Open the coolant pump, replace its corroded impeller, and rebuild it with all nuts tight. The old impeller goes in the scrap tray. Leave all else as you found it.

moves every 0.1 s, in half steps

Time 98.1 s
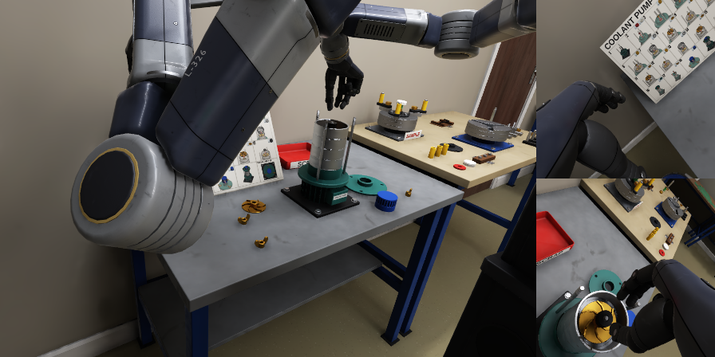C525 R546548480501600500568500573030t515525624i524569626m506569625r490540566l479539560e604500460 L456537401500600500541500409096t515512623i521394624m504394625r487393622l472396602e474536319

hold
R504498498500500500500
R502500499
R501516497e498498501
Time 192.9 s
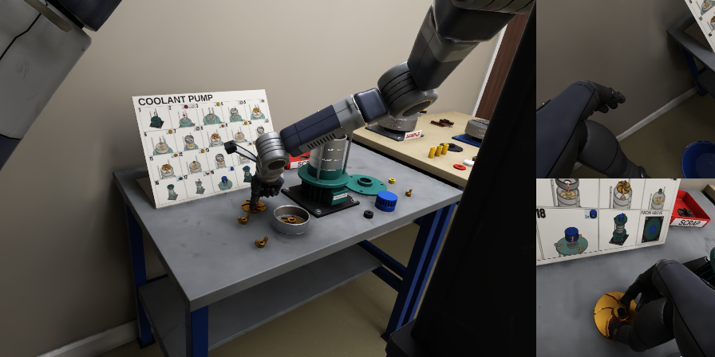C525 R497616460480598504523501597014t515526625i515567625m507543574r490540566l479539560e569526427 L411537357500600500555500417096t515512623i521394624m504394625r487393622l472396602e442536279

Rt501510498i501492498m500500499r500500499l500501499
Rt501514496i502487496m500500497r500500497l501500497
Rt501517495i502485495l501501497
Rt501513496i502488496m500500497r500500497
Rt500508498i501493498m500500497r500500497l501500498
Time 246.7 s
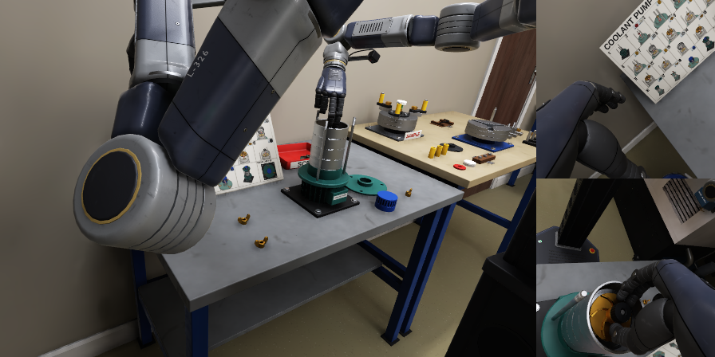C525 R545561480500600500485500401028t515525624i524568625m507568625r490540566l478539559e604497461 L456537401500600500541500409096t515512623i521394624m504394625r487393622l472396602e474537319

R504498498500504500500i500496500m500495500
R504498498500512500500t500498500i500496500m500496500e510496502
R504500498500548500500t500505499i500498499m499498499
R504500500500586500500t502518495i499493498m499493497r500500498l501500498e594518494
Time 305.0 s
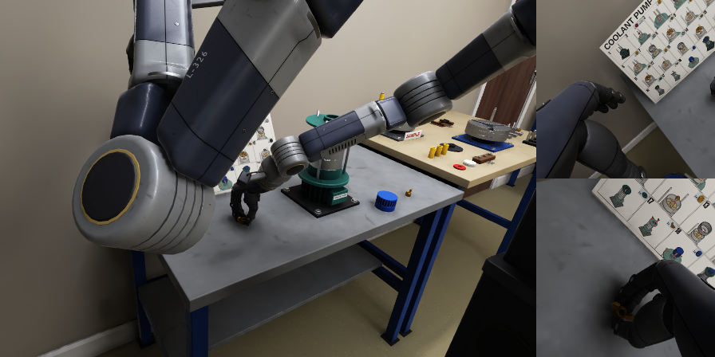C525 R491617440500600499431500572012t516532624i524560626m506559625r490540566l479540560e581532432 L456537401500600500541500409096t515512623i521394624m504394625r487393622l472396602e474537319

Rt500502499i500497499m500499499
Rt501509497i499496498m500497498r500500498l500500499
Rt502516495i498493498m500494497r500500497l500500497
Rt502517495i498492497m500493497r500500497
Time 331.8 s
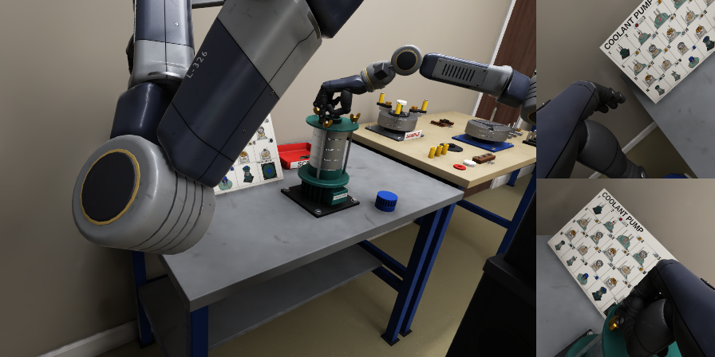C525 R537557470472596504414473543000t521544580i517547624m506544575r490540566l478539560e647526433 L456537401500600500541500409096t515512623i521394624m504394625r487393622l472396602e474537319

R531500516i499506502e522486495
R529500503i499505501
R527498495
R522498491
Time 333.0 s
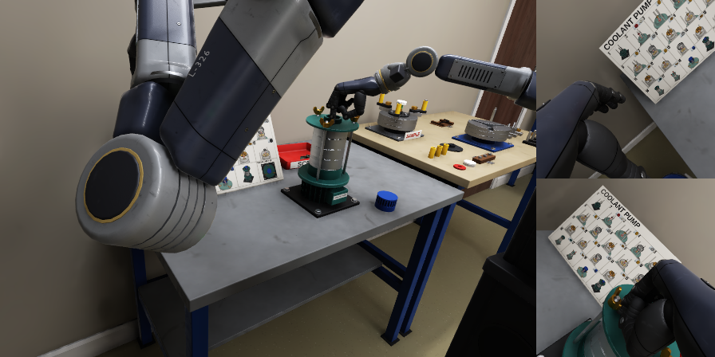C525 R545557468472596505414472543000t521544580i517551625m506544575r490540566l478539560e654525427 L456537401500600500541500409096t515512623i521394624m504394625r487393622l472396602e474537319

Ri502491497
Ri502491497
hold
Ri500494498
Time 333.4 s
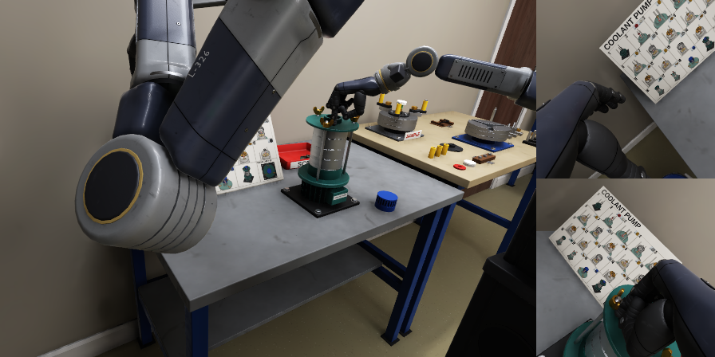C525 R544556467472596505414472543000t521544580i518546624m506544575r490540566l478539560e654525427 L456537401500600500541500409096t515512623i521394624m504394625r487393622l472396602e474537319

Ri500497499
Ri500498499
R499500503i500499499
R499500516i500499499
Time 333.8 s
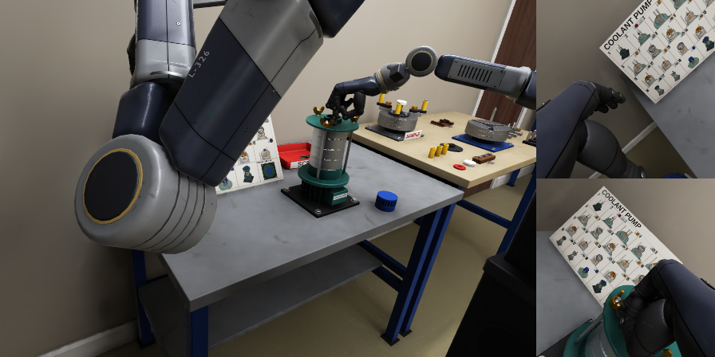C525 R544557467472596504414472543000t521544580i518544623m506544575r490540566l478539560e654525427 L456536401500600500541500409096t515512623i521394624m504394625r487393622l472396602e474537319

R500488518i500499500
R500470509i500501500
R500460504
R500458509i499504501
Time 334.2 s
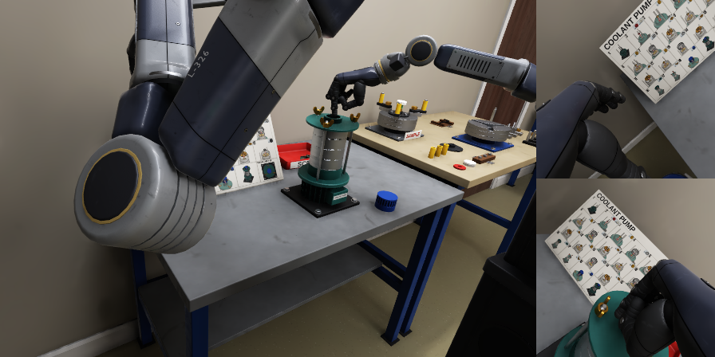C525 R544550471472596504414472543000t521544580i518545623m506544575r490540566l478539560e654522431 L456537401500600500541500409096t515512623i521394624m504394625r487393622l472396602e474537319

R492468533i500501501e491474534
R485486566e476472546
R480498587i500500501e465474550
R480502591i499502501e461476547
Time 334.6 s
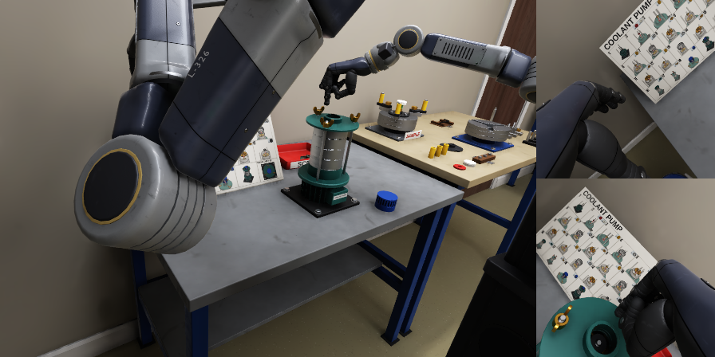C525 R540548486472596504414473543000t521544580i518547624m506544575r490540566l478539560e649517440 L456537401500600500541500409096t515512623i521394624m504394625r487393622l472396602e474537319

R482510579
R487522558
R494532532
R498534510
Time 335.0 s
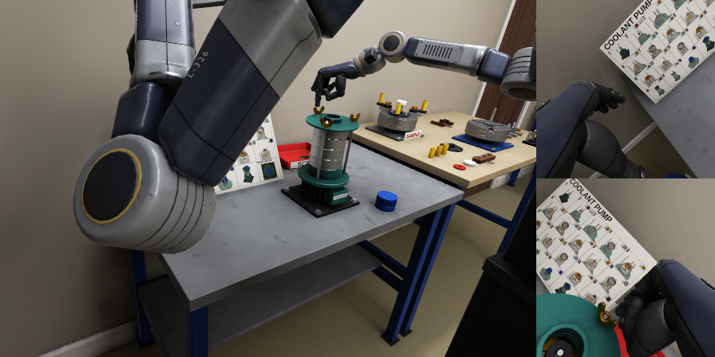C525 R538553497472596504414473543000t521544580i517548625m506544575r490540566l478539560e642516445 L456537401500600500541500409096t515512623i521394624m504394625r487393622l472396602e474537319

R502524499
hold
R502502499
hold
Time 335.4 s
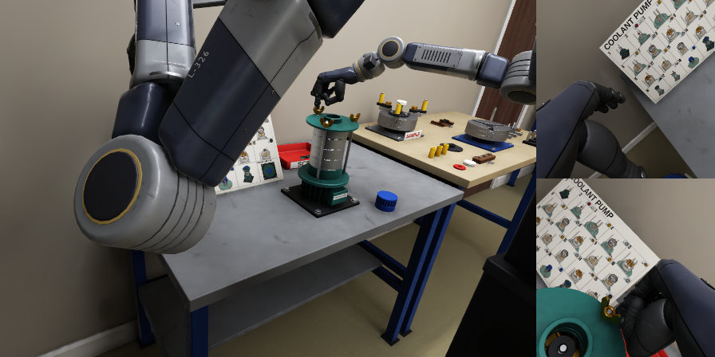C525 R538556497472596504414473543000t521544580i517548625m506544575r490540566l478539560e641518444 L456537401500600500541500409096t515512623i521394624m504394625r487393622l472396602e474537319

hold
R512498496
R526498493
R531500486
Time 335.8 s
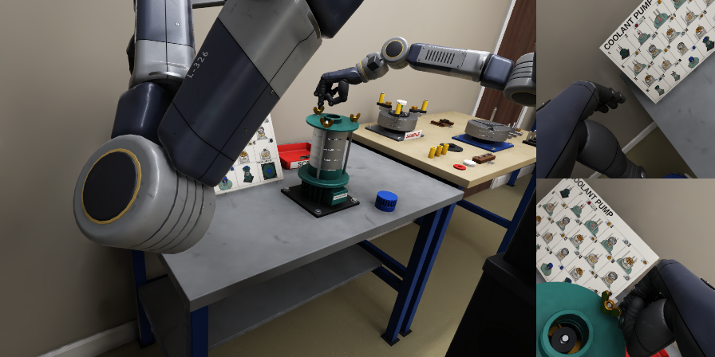C525 R541556497471596505414472543000t521544580i517549625m506544575r490540566l478539560e643518443 L456537401500600500541500409096t515512623i521394624m504394625r487393622l472396602e474537319

R527500473e525502483
R513500464
R496498462i500498499
R480498465i500497499
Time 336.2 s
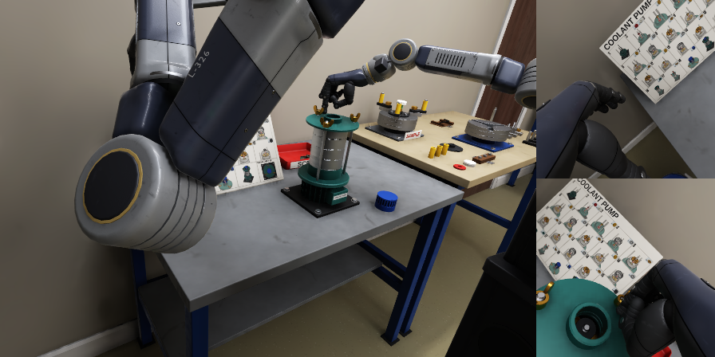C525 R543556491472596505414472543000t521544580i517551625m506544575r490540566l478539560e647519439 L456537401500600500541500409096t515512623i521394624m504394625r487393622l472396602e474537319

R468500476i501496499
R461500493i500501500
R461498511i500499500
R473498525
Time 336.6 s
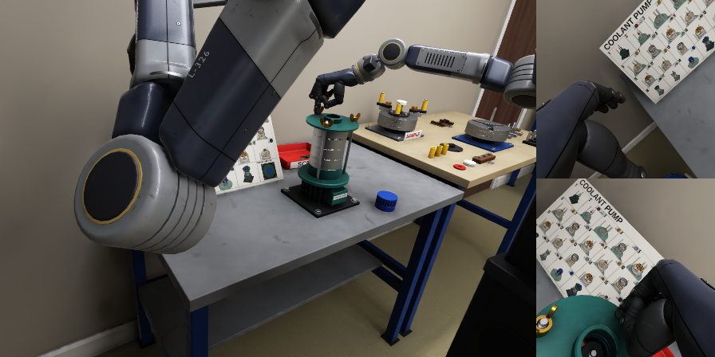C525 R535556490472596504414473543000t521544580i518543623m506544575r490540566l478539560e642519442 L456536401500600500541500409096t515512623i521394624m504394625r487393622l472396602e474537319

R489498535i500501500e481488519
R508500537i499504501e493488513
R525498535
R539498523
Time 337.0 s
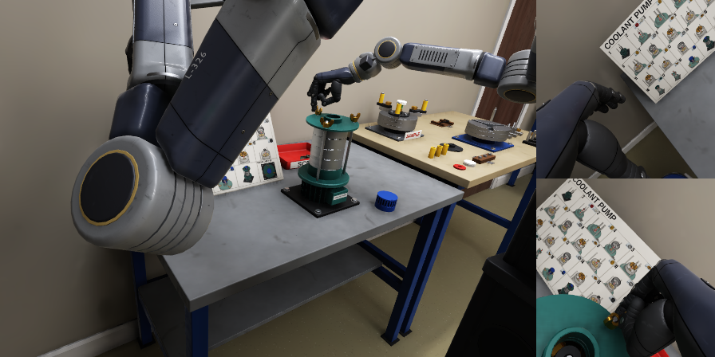C525 R536556497472596504414473543000t521544580i517548624m506544575r490540566l478539560e640518445 L456537401500600500541500409096t515512623i521394624m504394625r487393622l472396602e474537319

R544500507i500502501
R541500488
R531500473i500497499
R515498463i500496499
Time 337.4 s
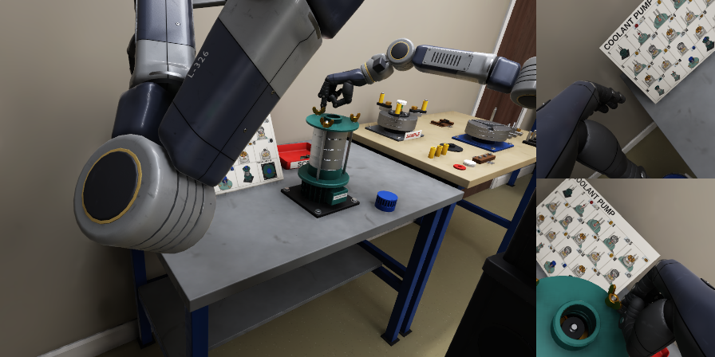C525 R543556495471596505414472543000t521544580i516553626m506544575r490540566l478539560e646519440 L456537401500600500541500409096t515512623i521394624m504394625r487393622l472396602e474537319

R495498460i501495498e509502491
R480500465i501494498e496498502
R468500476i501494498e484498513
R461500493
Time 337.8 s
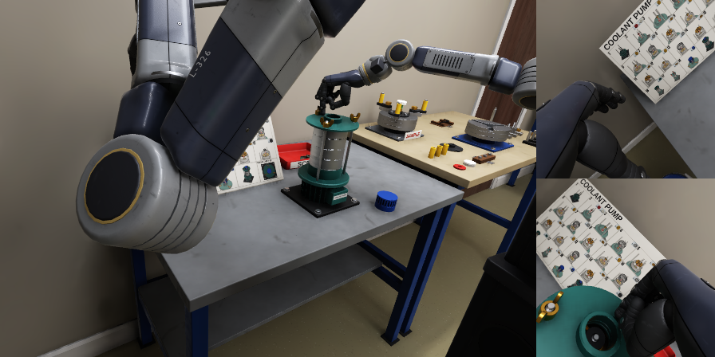C525 R540556488472596504414472543000t521544580i518545623m506544575r490540566l478539560e646520440 L457536401500600500541500409096t515512623i521394624m504394625r487393622l472396602e474537319

R463498510i500499500
R475498526
R489500535i499504501
R508500537
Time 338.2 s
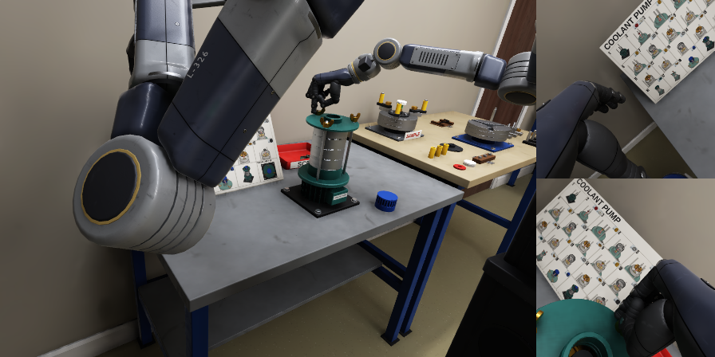C525 R534556493472596504414473542000t521544580i518544623m506544575r490540566l478539560e640518444 L456537401500600500541500409096t515512623i521394624m504394625r487393622l472396602e474537319

R525498535i499505501
R539498523i499506501
R546498506i499504501
R541498488i499504501e530502480
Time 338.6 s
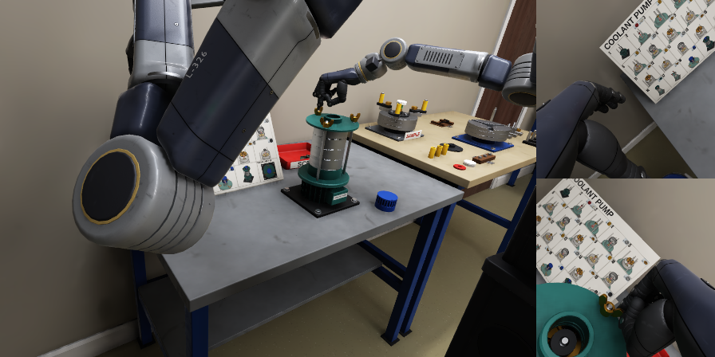C525 R540556497471596505414472543000t521544580i517549625m506544575r490540566l478539560e642519443 L456537401500600500541500409096t515512623i521394624m504394625r487393622l472396602e474537319

R531500473e529504478
R514500461e520506483
R497500459
R480500465
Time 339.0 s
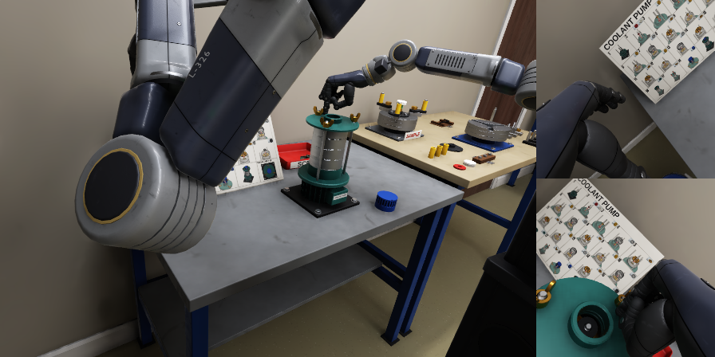C525 R542556490471596505414472543000t521544580i517548624m506544575r490540566l478539560e647520439 L457536401500600500541500409096t515512623i521394624m504394625r487393622l472396602e474537319

R467498479i500502500
R461498495
R463498512i499504501
R475498526i499504501
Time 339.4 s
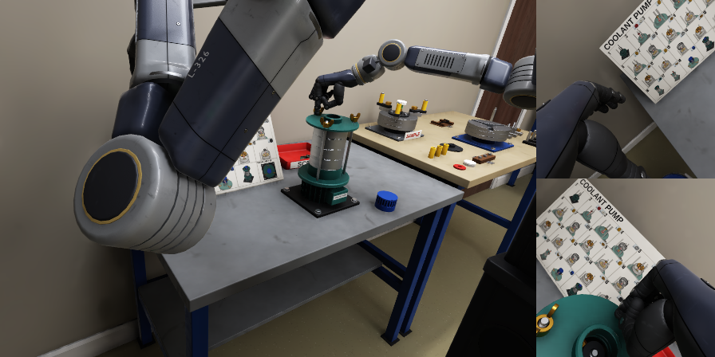C525 R535556490472596504414473543000t521544580i518544623m506544575r490540566l478539560e642520442 L456536401500600500541500409096t515512623i521394624m504394625r487393622l472396602e474537319

R489498535i499504501
R508498537i499505502
R524500533e505492502
R538500521i499506502e517494494
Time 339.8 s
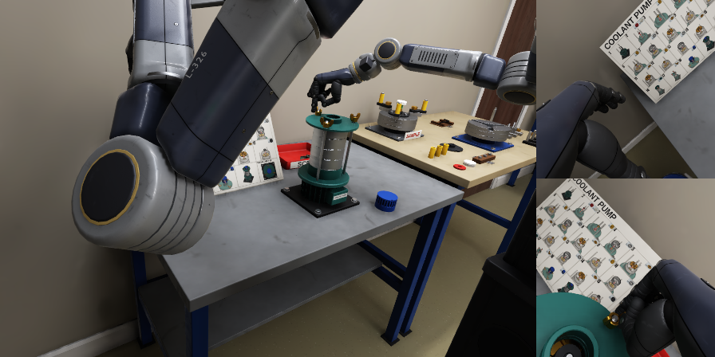C525 R536556497472596504414473543000t521544580i517549625m506544575r490540566l478539560e640518444 L456537401500600500541500409096t515512623i521394624m504394625r487393622l472396602e474537319

R543500505i499504501e526500484
R540500486
R531500473
R515498463i500498500
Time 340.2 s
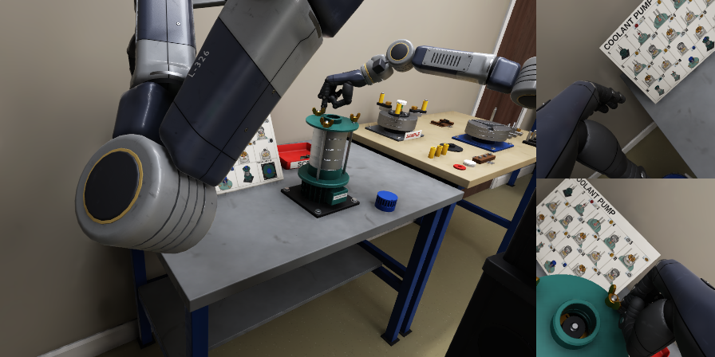C525 R543557494471596505414472543000t521544580i516553626m506544575r490540566l478539560e646519440 L456537401500600500541500409096t515512623i521394624m504394625r487393622l472396602e474537319

R495498460i500498499
R480500465i500497499
R468500476
R460498492i500498500
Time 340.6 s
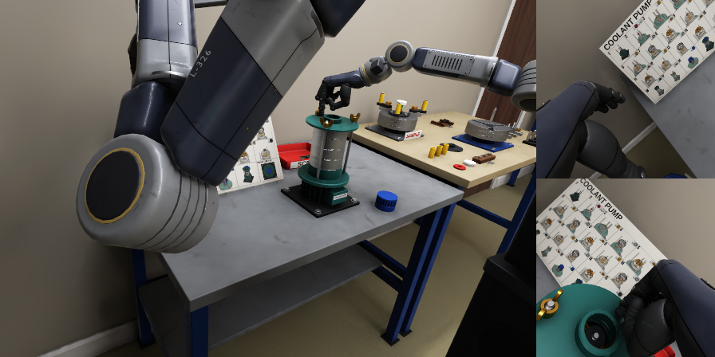C525 R539557489472596505414472543000t521544580i517548624m506544575r490540566l478539560e645521439 L457536401500600500541500409096t515512623i521394624m504394625r487393622l472396602e474537319

R462500509i500499500
R473500525i500499500e473488527
R487500536i499503501e481486523
R505498536i499505502e492490511
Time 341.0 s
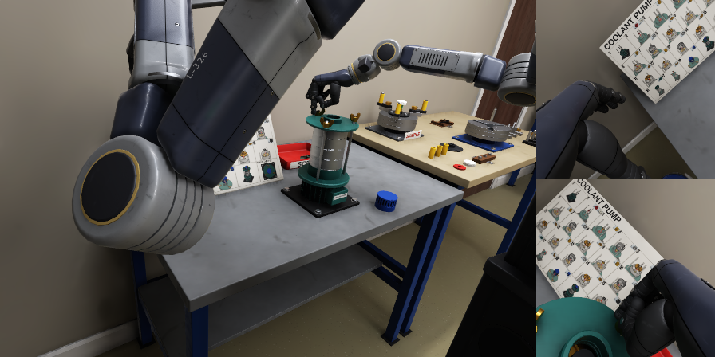C525 R534557494472596504414473543000t521544580i518544623m506544575r490540566l478539560e640519444 L456537401500600500541500409096t515512623i521394624m504394625r487393622l472396602e474537319

R525498532i499506502e504496500
R533498521i499505501e512500494
R531498509e515500490
R526498498i500502500
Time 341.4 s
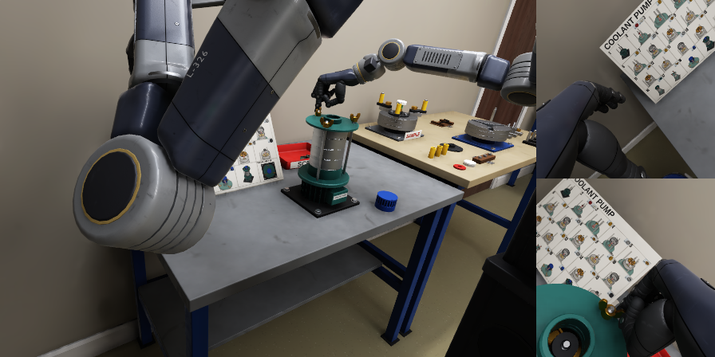C525 R539557497471596504414472543000t521544580i517549625m506544575r490540566l478539560e642519443 L456537401500600500541500409096t515512623i521394624m504394625r487393622l472396602e474537319

R525500492i500502500
R520500487i500501500
R516498483i500499500
R512498480
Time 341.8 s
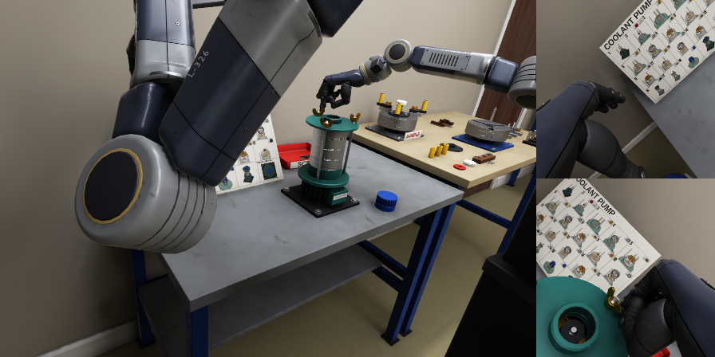C525 R542557495471596505414472543000t521544580i516553626m506544575r490540566l478539560e645519441 L456537401500600500541500409096t515512623i521394624m504394625r487393622l472396602e475537319

R506500477
R502498479
R501498484
hold
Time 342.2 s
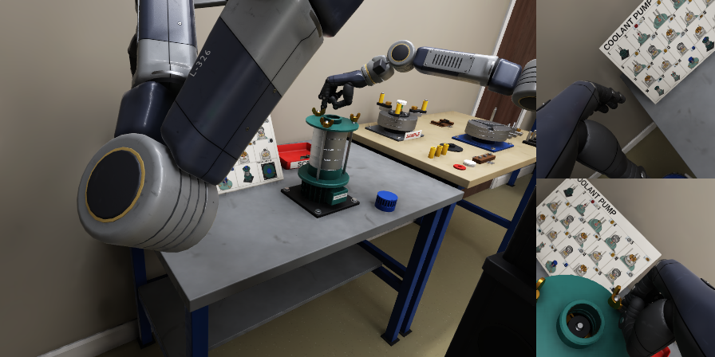C525 R543557493471596505414472543000t521544580i516554626m506544575r490540566l478539560e646520439 L456537401500600500541500409096t515512623i521394624m504394625r487393622l472396602e475537319

Ri501494498
Ri501493498
R498498496i501491497
R498500510i502491497
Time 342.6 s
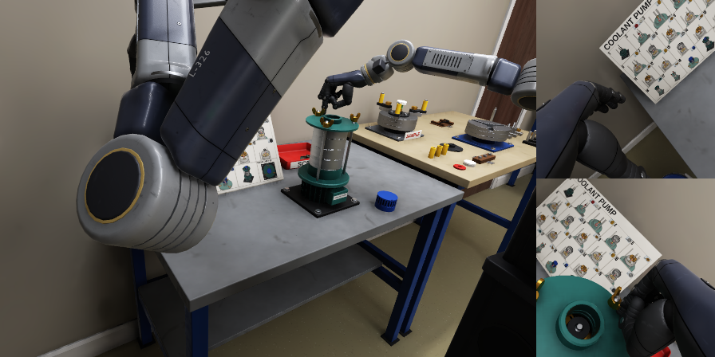C525 R543557494472596505414472543000t521544580i517548624m506544575r490540566l478539560e646520439 L456536401500600500541500409096t515512623i521394624m504394625r487393622l472396602e475537319

R498488514i501492497
R500468509i501496499
R509458500i500501500e510478511
R518458491e520478503
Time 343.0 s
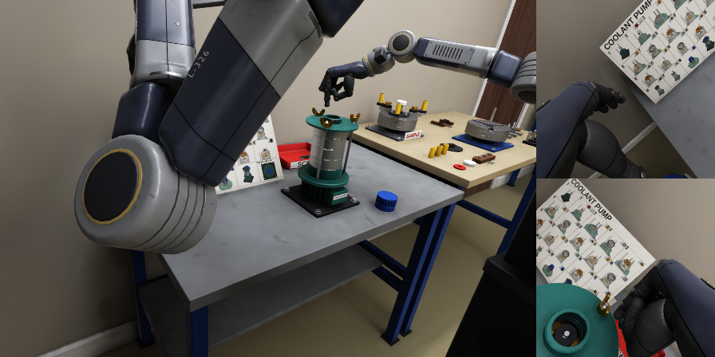C525 R543550495472596504414473543000t521544580i518543623m506544575r490540566l478539560e646517442 L456537401500600500541500409096t515512623i521394624m504394625r487393622l472396602e474537319

R542470476i499505502e537492481
R569486460e554508452
R576506456e556518438
R566520462e540520439
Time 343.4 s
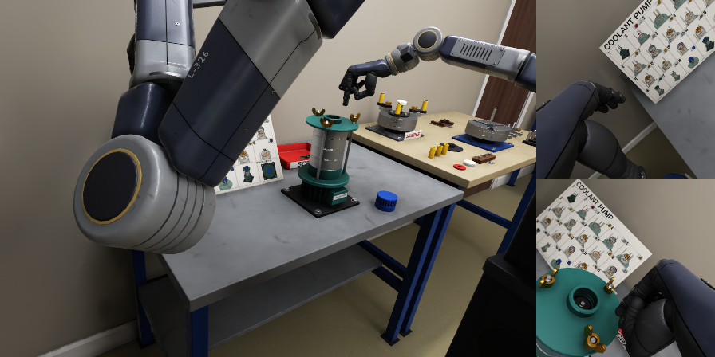C525 R557549488471596505414472543000t521544580i517548625m506544575r490540566l478539560e656518433 L456536401500600500541500409096t515512623i521394624m504394625r487393622l472396602e474537319

R541532474e522522455
R515538490e503518476
R502530499
R500512500
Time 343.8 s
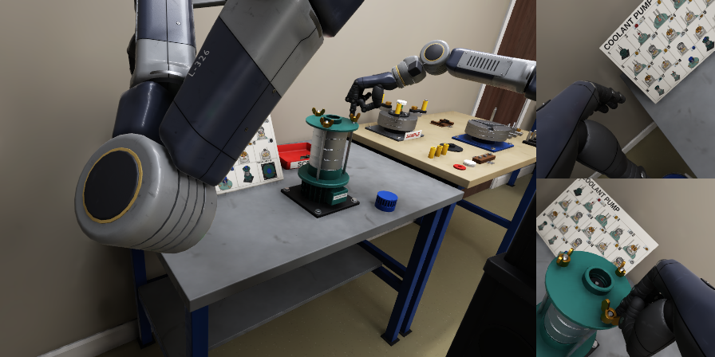C525 R560556486471596504414472543000t521544580i517548625m506544575r490540566l478539560e658522426 L456537401500600500541500409096t515512623i521394624m504394625r487393622l472396602e474536319

hold
hold
hold
R504498498
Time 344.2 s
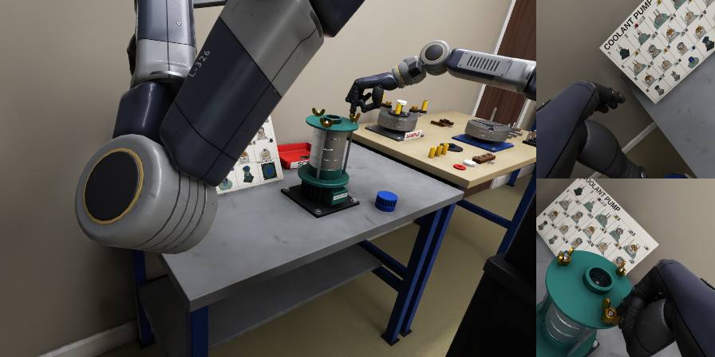C525 R561555486472596504414472543000t521544580i517548625m506544575r490540566l478539560e658522426 L456536401500600500541500409096t515512623i521394624m504394625r487393622l472396602e474537319

R515498499
R529500496
R532500484
R523498470
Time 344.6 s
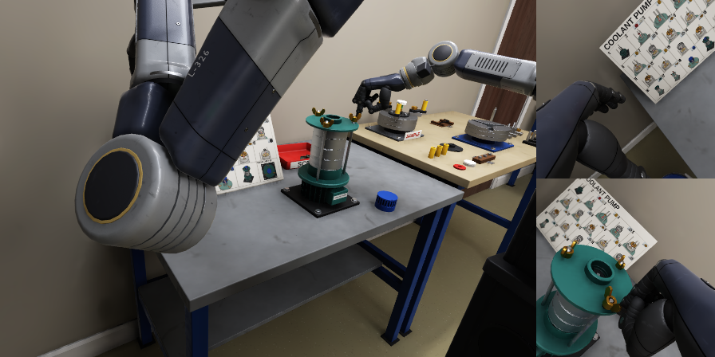C525 R566556484471596505414472543000t521544580i517551625m506544575r490540566l478539560e661522422 L456537401500600500541500409096t515512623i521394624m504394625r487393622l472396602e474537319

R509498464
R493500461i500496499
R477500469e500502500
R465498480i500497499e492500515
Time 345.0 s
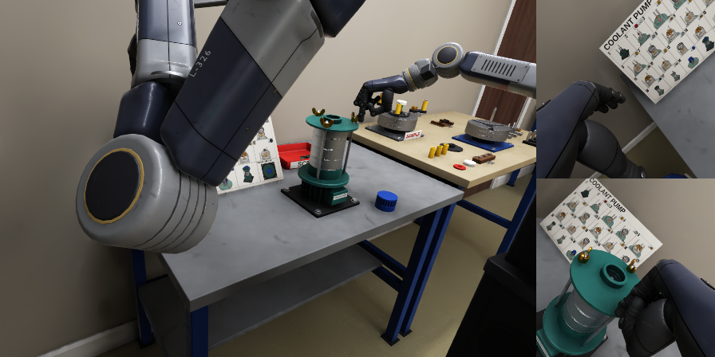C525 R564556477472596505414472543000t521544580i518546624m506544575r490540566l478539560e662524418 L457536401500600500541500409096t515512623i521394624m504394625r487393622l472396602e474537319

R462498497e483500529
R464500514e479500533
R476500528i499503501e481496532
R491500536e487494527
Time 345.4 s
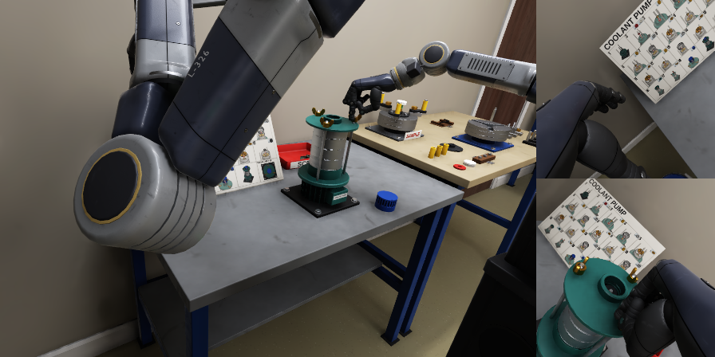C525 R557556481472596504414473543000t521544580i518544623m506544575r490540566l478539560e658523424 L456536401500600500541500409096t515512623i521394624m504394625r487393622l472396602e474537319

R509500536e494494514
R527500531i499503501e503494501
R538498517i499503501e511498487
R544498502i499503501e518500477
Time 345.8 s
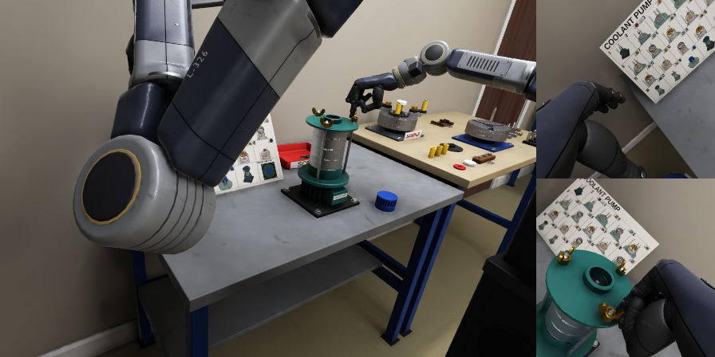C525 R562556486471596504414472543000t521544580i517550625m506544575r490540566l478539560e658522425 L456537401500600500541500409096t515512623i521394624m504394625r487393622l472396602e474537319

R539500484e520502469
R529500469
R512500462
R493500461
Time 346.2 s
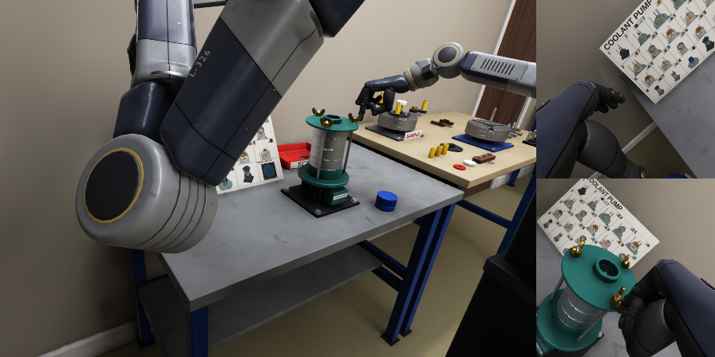C525 R567556480471596505414472543000t521544580i516552626m506544575r490540566l478539560e662523419 L456536401500600500541500409096t515512623i521394624m504394625r487393622l472396602e474537319

R476498467500500500500i501496499
R464498478i501495499
R460500496
R463500512
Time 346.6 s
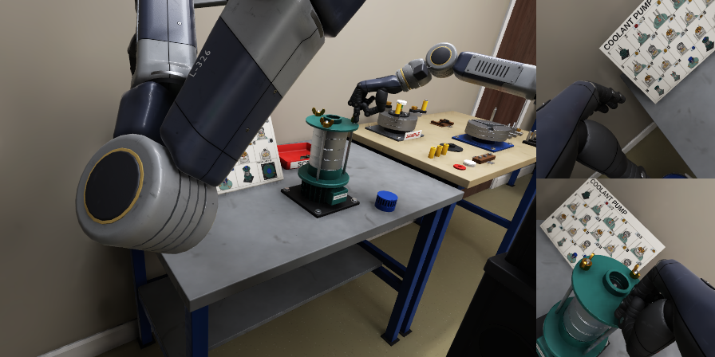C525 R561556477472596505414472543000t521544580i518544623m506544575r490540566l478539560e660525420 L457536401500600500541500409096t515512623i521394624m504394625r487393622l472396602e474537319

R476500528i499500500
R491500536i500501501
R511500535i499503501e498488519
R527500531i499505502
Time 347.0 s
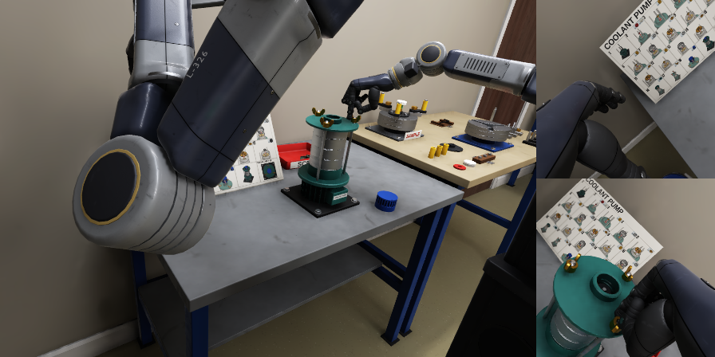C525 R558556484471596504414473543000t521544580i518546624m506544575r490540566l478539560e657523426 L456537401500600500541500409096t515512623i521394624m504394625r487393622l472396602e474537319

R540498520
R545498504i499503501
R539500484
R526500468
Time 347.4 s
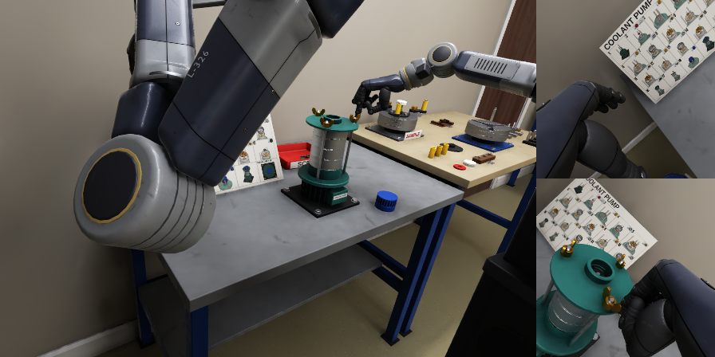C525 R566556484471596505414472543000t521544580i516552626m506544575r490540566l478539560e660523422 L456537401500600500541500409096t515512623i521394624m504394625r487393622l472396602e474537319

R509498461
R493498461i500496499
R477500469i501496499
R467500479i501495499e492500515
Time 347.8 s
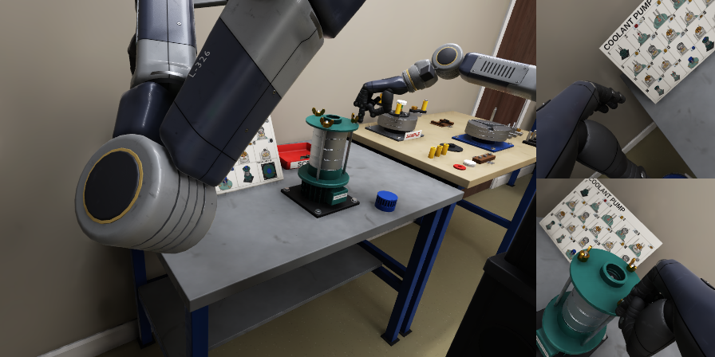C525 R565556478472596505414472543000t521544580i517548625m506544575r490540566l478539560e662525417 L457536401500600500541500409096t515512623i521394624m504394625r487393622l472396602e474537319

R461500495
R463498512
R475498526i499503501
R491500534i499505502
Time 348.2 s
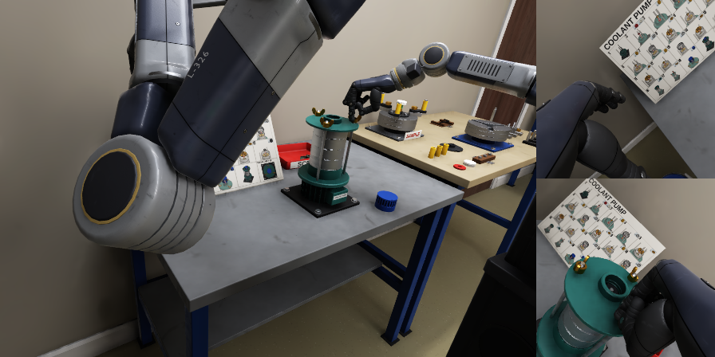C525 R557556481472596504414473543000t521544580i518543622m506544575r490540566l478539560e658524424 L456536401500600500541500409096t515512623i521394624m504394625r487393622l472396602e474537319

R509500536
R526500534i499505502
R539500518
R544500502i500501500
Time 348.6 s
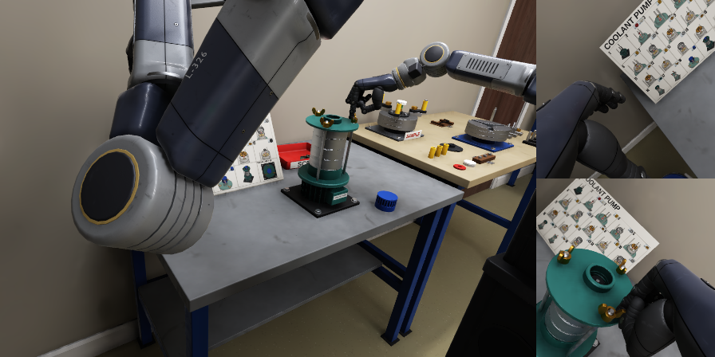C525 R562556486471596504414472543000t521544580i517551625m506544575r490540566l478539560e658524425 L456537401500600500541500409096t515512623i521394624m504394625r487393622l472396602e474537319

R539500484e521498471
R529498469i500498499
R511498461
R493500461
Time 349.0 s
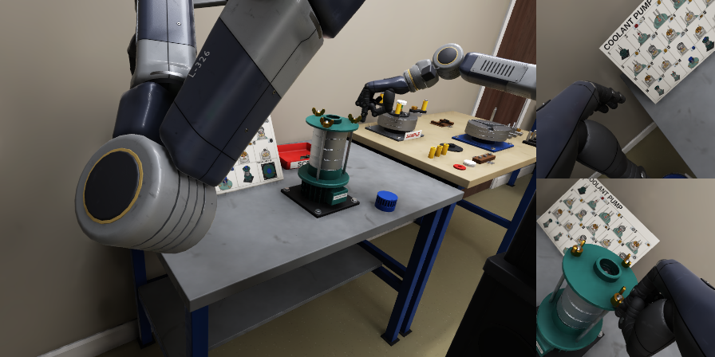C525 R567556480471596505414472543000t521544580i517546624m506544575r490540566l478539560e662524418 L457536401500600500541500409096t515512623i521394624m504394625r487393622l472396602e474537319

R475500470
R465500480
R462500497
R464498514i499503501
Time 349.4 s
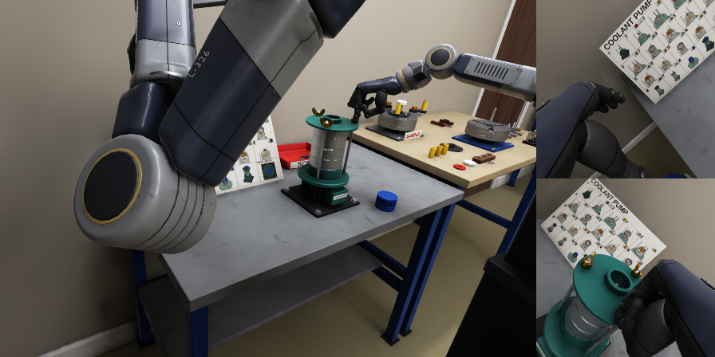C525 R560557478472596504414472543000t521544580i518544623m506544575r490540566l478539560e660526419 L456536401500600500541500409096t515512623i521394624m504394625r487393622l472396602e474537319

R478498527
R493498535
R511500535i499505502e498486519
R525500527i499505502
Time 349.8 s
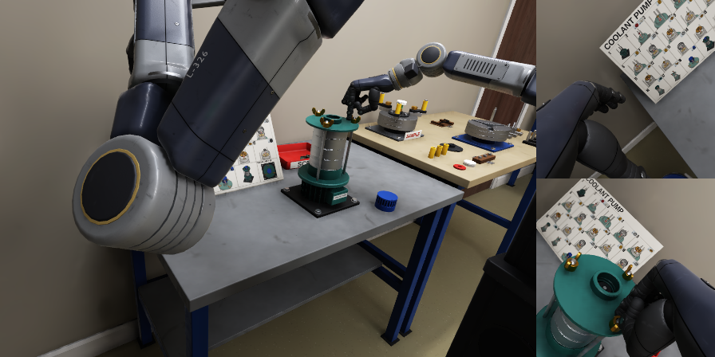C525 R558557483471596504414473543000t521544580i517546624m506544575r490540566l478539560e657524425 L456537401500600500541500409096t515512623i521394624m504394625r487393622l472396602e474537319

R532500518i499505502
R530498505
R525500496
R522500491i500501500
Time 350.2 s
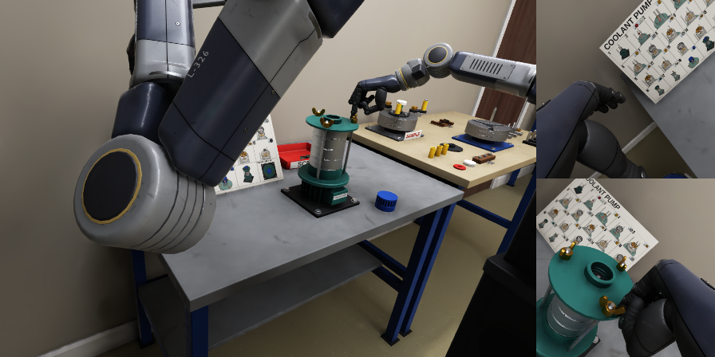C525 R563557485471596505414472543000t521544580i516555626m506544575r490540566l478539560e659524423 L456537401500600500541500409096t515512623i521394624m504394625r487393622l472396602e474537319

R519498488i500499500
R515498486i500496499
R511500481i501493498
R505500479
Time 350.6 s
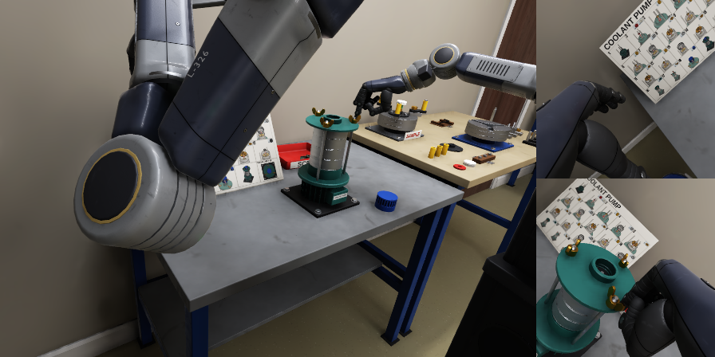C525 R566557483471596505414472543000t521544580i516558627m506544575r490540566l478539560e661524419 L456537401500600500541500409096t515512623i521394624m504394625r487393622l472396602e474537319

R502498483i501491498
R500498487i502489497
Ri502488497
Ri502488497
